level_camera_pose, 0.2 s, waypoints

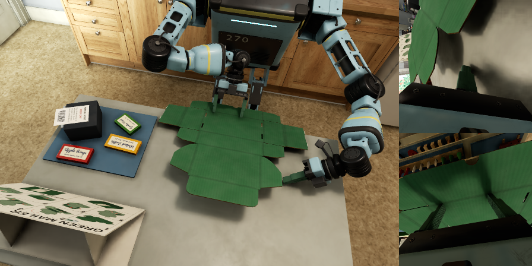R 143 820 707, -13 82 -56, 98 0 -21, 100. L 317 799 397, -79 61 0, 61 79 1, 0. Base. Camera 1714, 3 81 59, 100 -3 0
R536705427487582444598500479100 L579700349421561500561579501000 B500500500

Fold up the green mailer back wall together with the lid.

R536705427487582444598501479100 L570699351416555500555584501000
